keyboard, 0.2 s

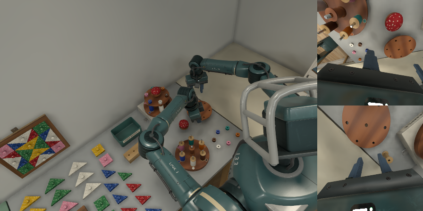R 96 1000 911, 1 100 -1, -99 1 -17, 44. L 83 955 680, 26 96 2, -9 1 100, 0. Base. Camera 1089, -9 77 64, 99 12 0

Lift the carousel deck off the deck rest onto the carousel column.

R> f19 w1 L> d20 f21 w32 q3 l3
